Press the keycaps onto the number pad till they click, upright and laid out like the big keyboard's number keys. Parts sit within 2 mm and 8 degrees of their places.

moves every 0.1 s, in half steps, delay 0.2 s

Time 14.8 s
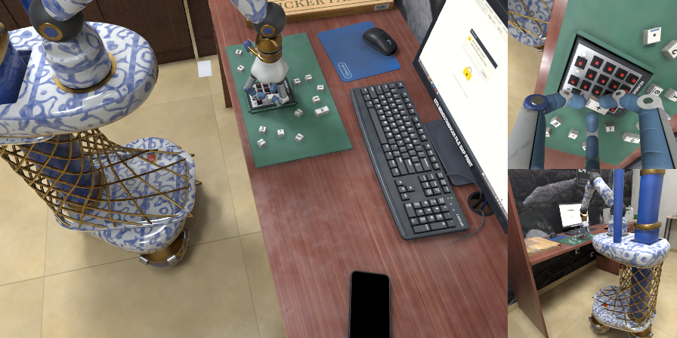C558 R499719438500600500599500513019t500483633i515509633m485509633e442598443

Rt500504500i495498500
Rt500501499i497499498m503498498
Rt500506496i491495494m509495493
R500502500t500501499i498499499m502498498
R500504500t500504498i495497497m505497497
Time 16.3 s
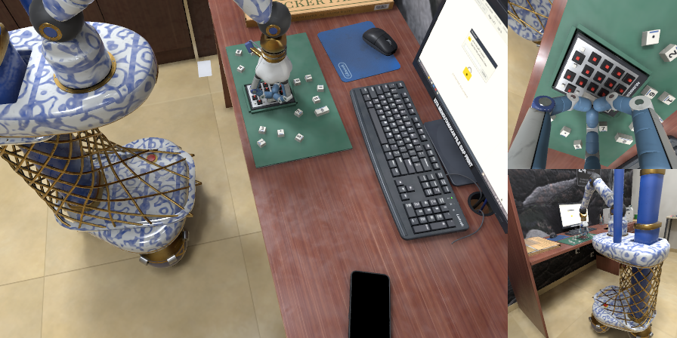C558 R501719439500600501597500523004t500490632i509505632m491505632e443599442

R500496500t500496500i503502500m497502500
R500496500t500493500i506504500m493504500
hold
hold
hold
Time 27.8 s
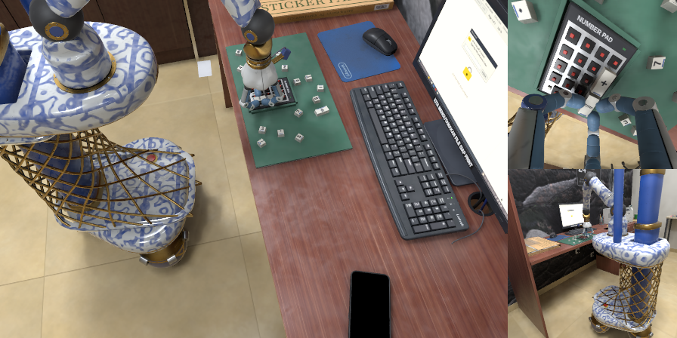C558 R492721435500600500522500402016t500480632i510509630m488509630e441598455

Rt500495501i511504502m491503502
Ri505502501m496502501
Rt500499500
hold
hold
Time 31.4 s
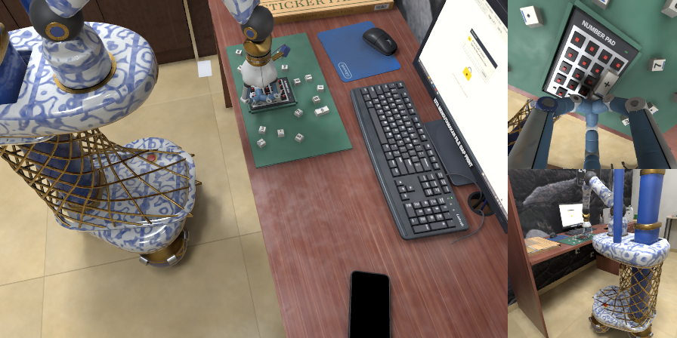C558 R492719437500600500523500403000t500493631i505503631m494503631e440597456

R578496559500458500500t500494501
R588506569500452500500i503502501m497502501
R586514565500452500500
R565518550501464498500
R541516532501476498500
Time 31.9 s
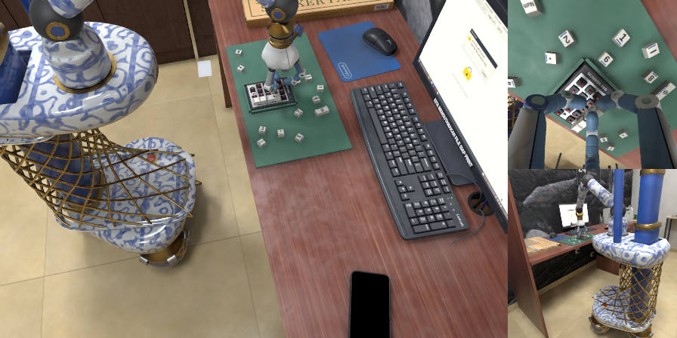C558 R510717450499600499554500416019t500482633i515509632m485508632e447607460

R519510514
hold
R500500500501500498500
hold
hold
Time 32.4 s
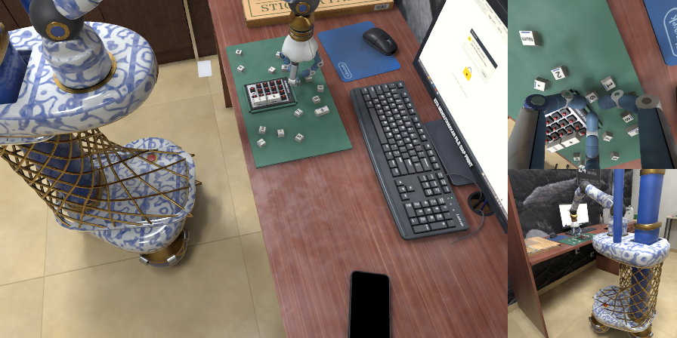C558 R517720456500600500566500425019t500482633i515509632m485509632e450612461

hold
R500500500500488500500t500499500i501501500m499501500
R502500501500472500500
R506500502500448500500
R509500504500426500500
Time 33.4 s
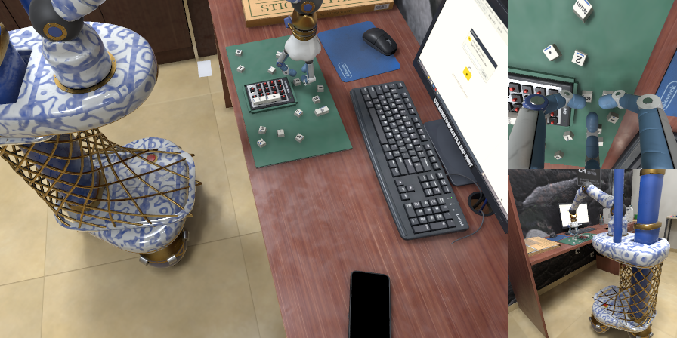C558 R520720457500600500600500505021t500481633i516510632m484509632e452613454

R512500504500402500500
R511500505502402501500
R511502505502402501500
R511500505500404500500
R511500505500404500500
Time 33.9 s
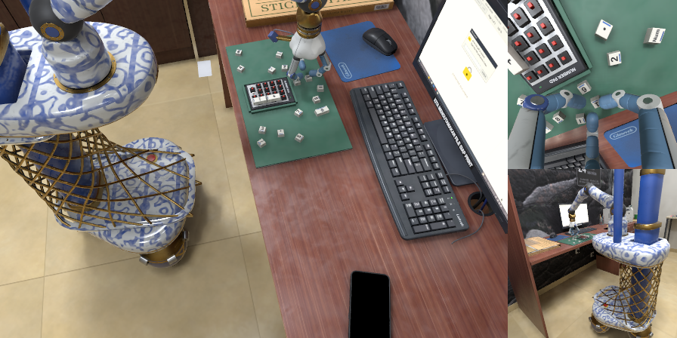C558 R523720459500600500556500583021t500481633i516510632m484510632e454615447

R509500504500406500500
R508500503502414501500
R508498503500438500500
R503500502500462500500
R500500503500482500500
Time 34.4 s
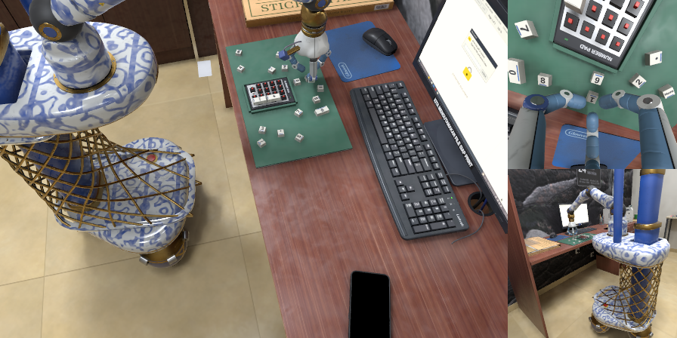C558 R526720460500600500482500598021t500481633i516510632m484510632e456619443

R500500500
hold
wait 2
R500508500
R498516499500502500500
R497522500500504500500
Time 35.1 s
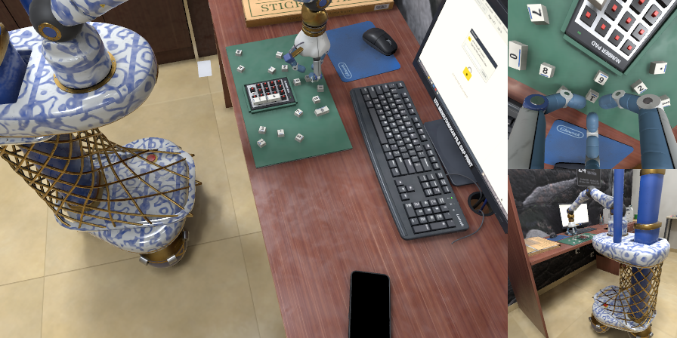C558 R526720460500600500474500597021t500481633i516510632m484510632e456619442

R497522500
R500518500
R500512500
R500506500
hold
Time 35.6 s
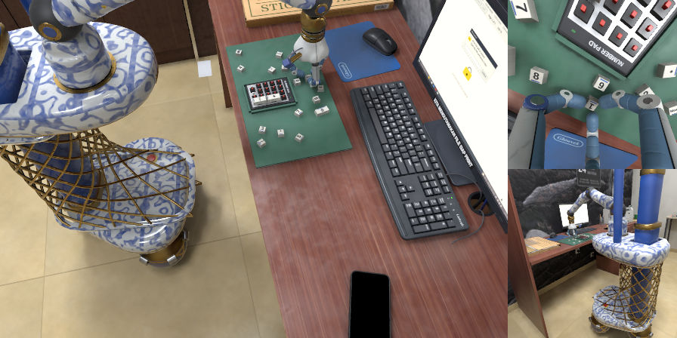C558 R526725460500600500476500597021t500481633i516510632m484510632e458622443

hold
Rt500503500i498499500m502499500
Rt500505500i496498500m504497500
Rt500505500
Rt500499500i498499500m502499500
Rt500501499i498498498m503499498
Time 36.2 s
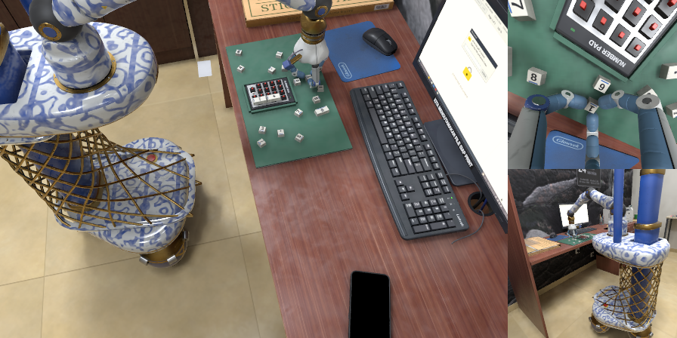C558 R526726460500600500476500597017t500484633i515509633m486508633e458622443

Rt500503497i495497496m505497496
Rt500506497i493496495m507496495
Rt500505497
hold
hold
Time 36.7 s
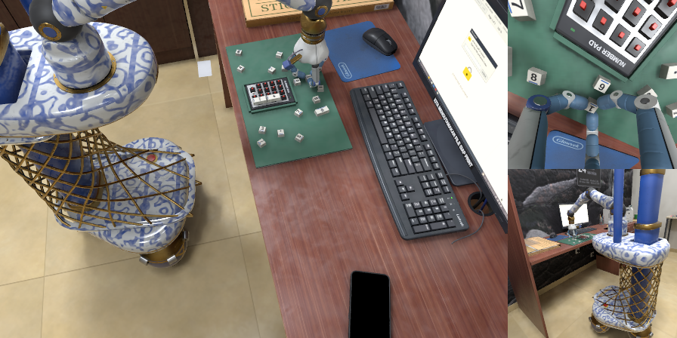C558 R526726460500600500476500597016t500485632i514508632m486508633e458622443

R500490500
R497480500
R488464496e484468501
R473454493e475450497
R448458487500502500500e464434489
R425472480e455428484
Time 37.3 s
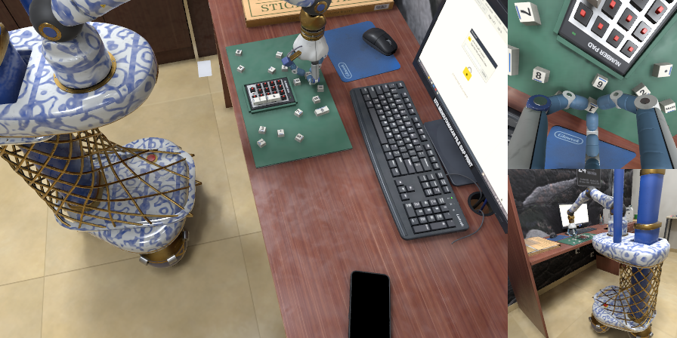C558 R524720460500600500476500597016t500485632i514508632m486508633e454615442

R410486477502502501500e452432485
R406496476e452438485
R408500477500504503500e455448487
R415500478
R437504484
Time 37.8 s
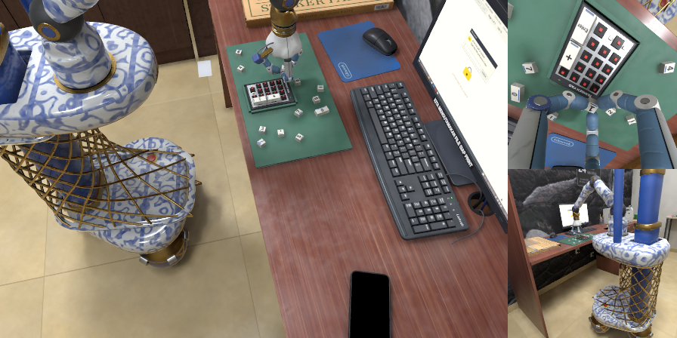C558 R503715454501600500477500597016t500485632i514508632m486508633e442598439

R463508490
R484510495
R494508498
R498506499
hold
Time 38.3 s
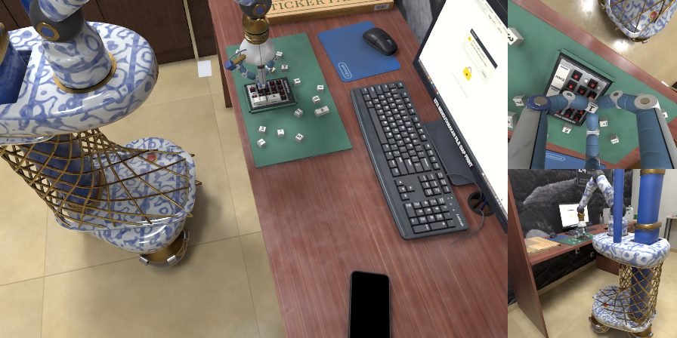C558 R491717451500600500478500598016t500485632i514508632m486508633e438594437

hold
hold
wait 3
R502504501
R502508501
R500512500
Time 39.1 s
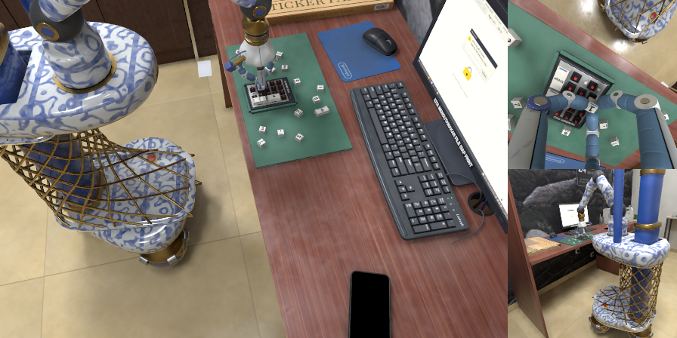C558 R491718451500600500478500598016t500485632i514508632m486508633e438595437

R500514500
R500510500
R500506500
hold
hold
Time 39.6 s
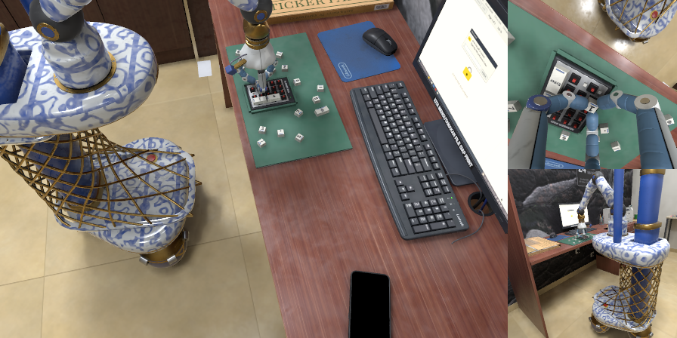C558 R491721451500600500478500598016t500485632i514508632m486508633e440596438

R500500500500498500500
hold
hold
Rt500502499i496499498m504498498
Rt500501500i499500500m501500500
Rt500499500i501500500m499500500
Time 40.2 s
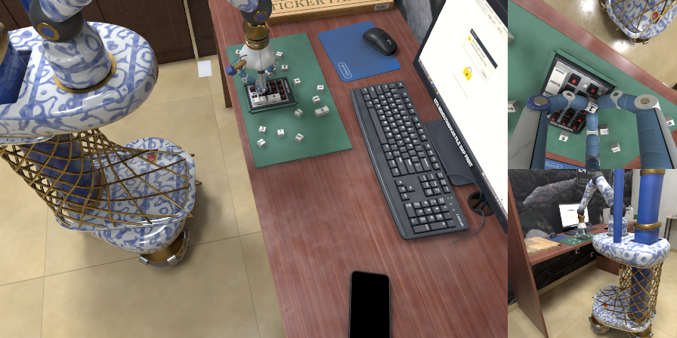C558 R491721451500600500477500597016t500485632i514508632m486508633e440596438

Rt500498500i502501500m498501500
Rt500497500i502501500m498501500
hold
hold
Rt500499500
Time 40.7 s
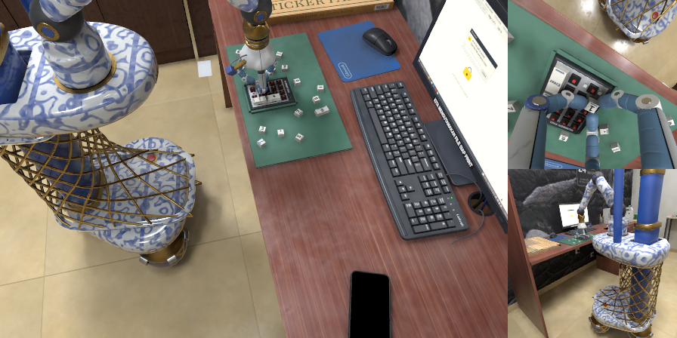C558 R491721451500600500478500597020t500482632i516509633m484509633e440596438

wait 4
R500492500
R500486500t500503501i497499500m503498500
R500486500t500505501i495498500m505497500
R498492499t500505500
R500496497t500505500i495497500m505497500
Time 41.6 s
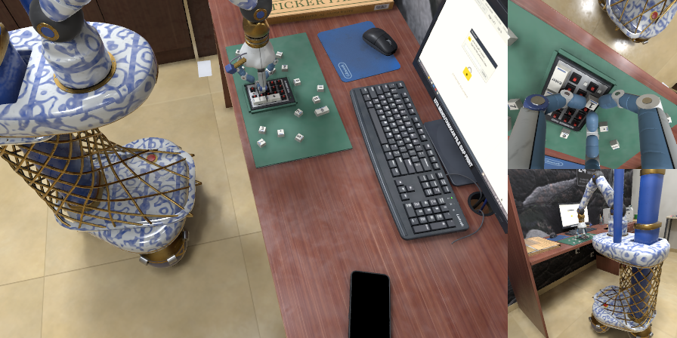C558 R491719451500600500478500597017t500484633i515509633m486508633e439595437

Rt500505500i495497500m505497500
Rt500505500i495497500m505497500
Rt500505499i495497499m505497499
R500504500t500505499i495497499m505497499
R500508500t500501499i499499499m502499499
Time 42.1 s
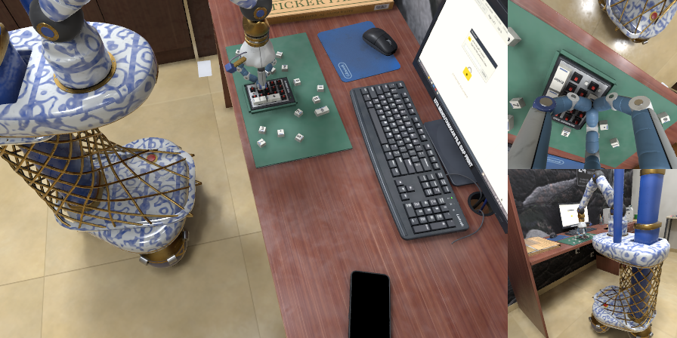C558 R491718451500600500478500597001t500491633i508505633m493504633e439595437

R500512500t500502498i497498497m504498497
R498516499t500503498i496498497m504498497
R498522499t500506497i492496495m508496495
R498528499500500500500t500512492i484491487m516491487
R498532499t500517487i477487478m523487478
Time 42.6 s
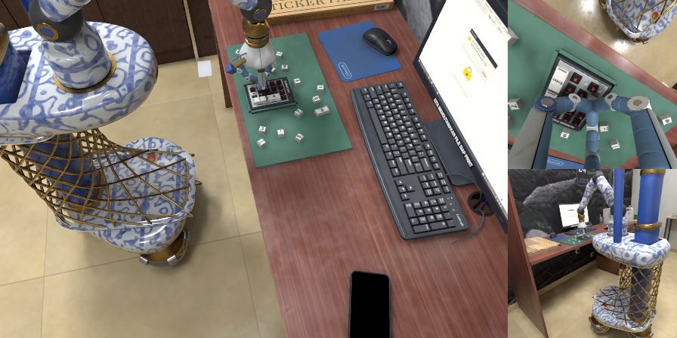C558 R491720451500600500477500597000t500493631i507504632m494503632e440596437

R498532499t500516488i478487479m523487478
R498532499m523487479
hold
hold
R497510498t500514491i480488483m521488482
R498490499499502502500t500506496i489493492m512493492
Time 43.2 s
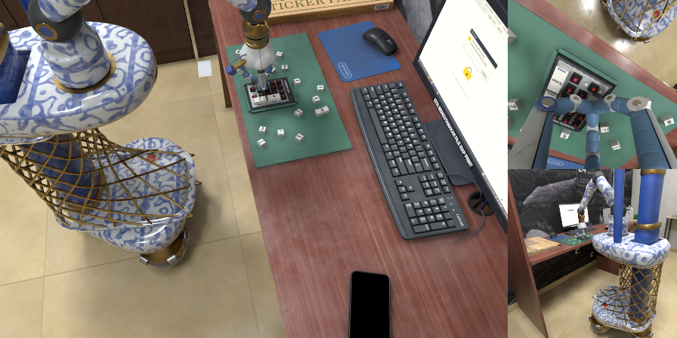C558 R491720451501600500477500597000t500494629i506504630m494504630e440596437

R510480503500508500500t500492501i505502500m496502500
R530474507500514500500t500487502i511506501m490506501
R559484511500528500500m490506501
R584496514500540500500t500494502
R596506518500546500500i503502501
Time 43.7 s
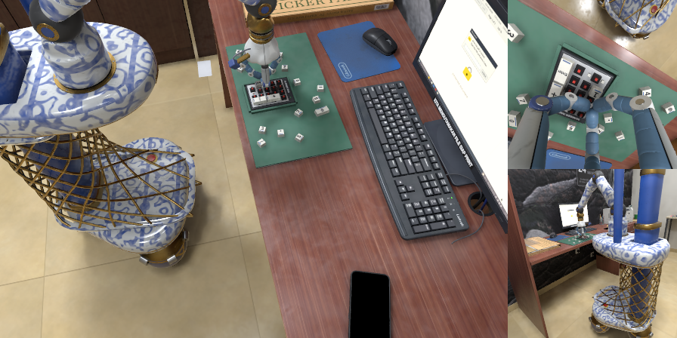C558 R497716452500600500489500599015t500483632i513507631m487507632e441597439

R593512518498544499500
R569516513498534499500
R543516509500522497500
R520510502
hold
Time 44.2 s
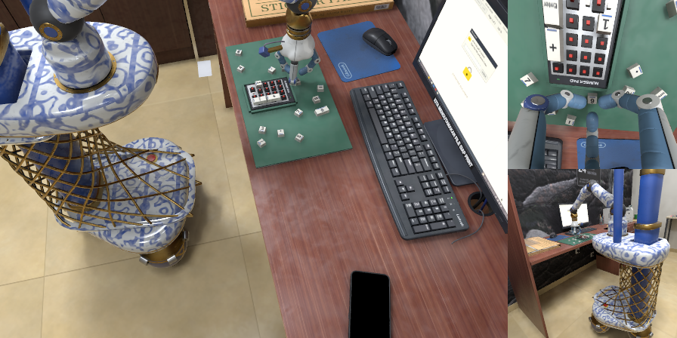C558 R518719456499600500523500597020t500482633i516509632m484509632e452611444

hold
R500498500500500500500
hold
hold
hold
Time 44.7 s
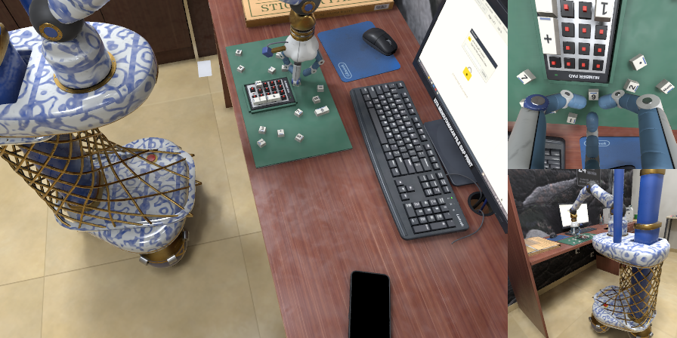C558 R518719456500600500524500597020t500482633i516509632m484509632e452611444

R500500503
hold
R500504503
R500510500
R500520500
R500526500
R500522500
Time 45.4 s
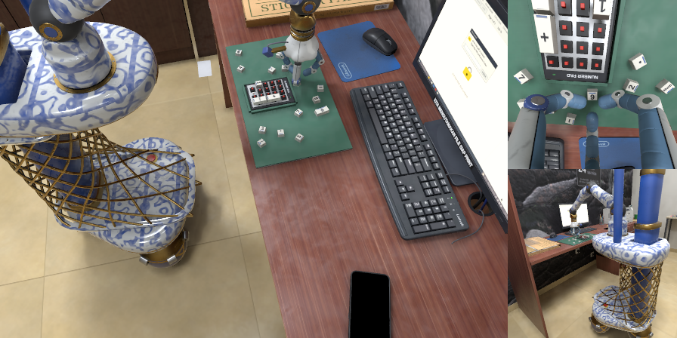C558 R519721457500600500524500597020t500482633i516509632m484509632e453613445

R500514500
hold
hold
Rt500503499i498499500m502499500
R500500500i498499499m502499499
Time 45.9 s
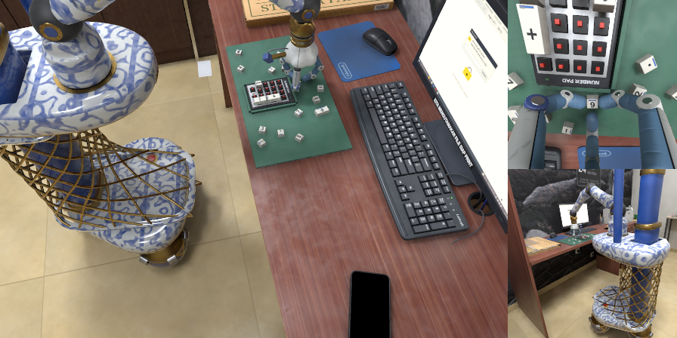C558 R519725457500600500524500597020t500482633i516509632m484509632e454615445

Rt500504498i496498498m504498498
Rt500501500i499499500m501500500
Rt500502499i497497498m502499499
Rm502499499
Rt500503498
R502500501i497497498
R506500502
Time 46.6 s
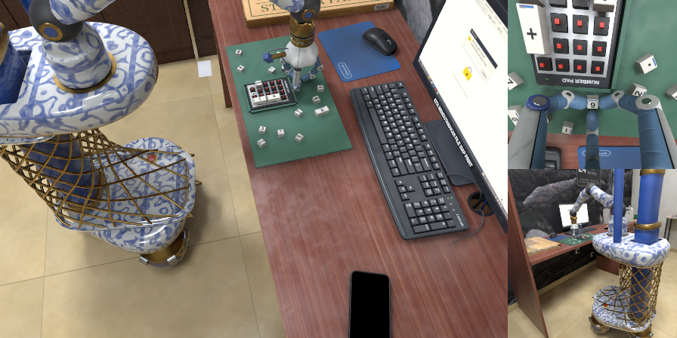C558 R519725457500600500524500597016t500484633i515510632m488507631e454615445

R514500505
R520500507
R524500508
R521500508
R515500506
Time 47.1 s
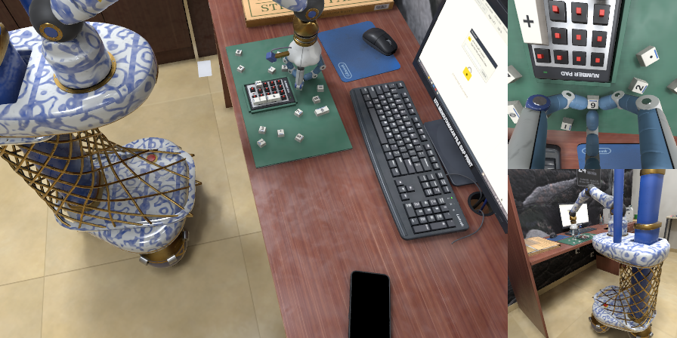C558 R522725458500600500524500597015t500484632i515510632m489507630e456618446

R510500503t500502499
Rt500501500i499499500
Rt500499500i501500500
Rt500498500i501501500m499501500
Ri502501500m498501500
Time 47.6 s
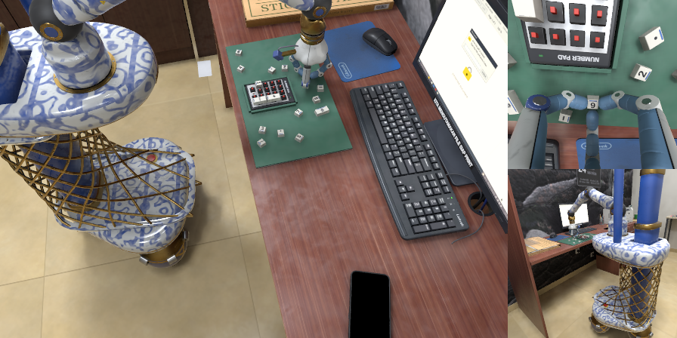C558 R525725459500600500524500597015t500484633i515510632m489507630e457620446

Rt500498500i501500500m497502501
Rm496502501
Rm497502502
Ri500499500
hold
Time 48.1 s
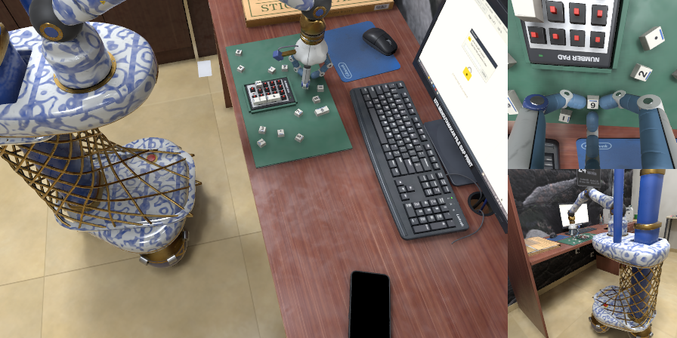C558 R525725459500600500524500597021t500481633i516510632m485509631e457620446

hold
R500492500m499500500
R500484500500498500500
R499474502500488500500
R497472500500474500500
R496482499500450500500
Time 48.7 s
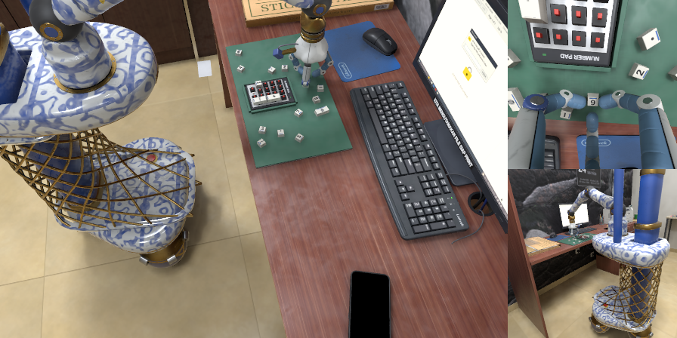C558 R525722459500600500520500598022t500481632i516509632m484509632e456618446

R496492499500432500500
R494500501502442501500
R494500501502462501500
R497500500500482500500
hold
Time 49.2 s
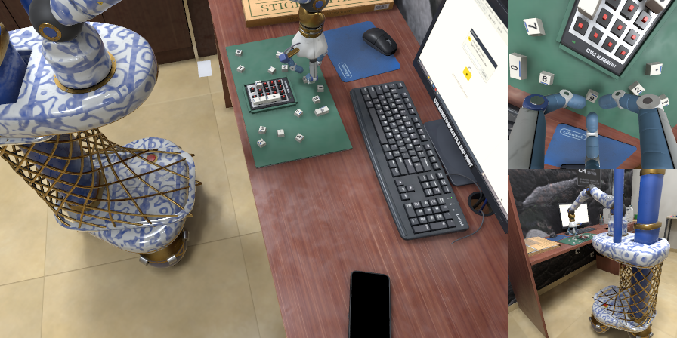C558 R524720459500600500475500597022t500481632i516509632m484509632e455617442

hold
R501500498500500500500
hold
R500500500
hold
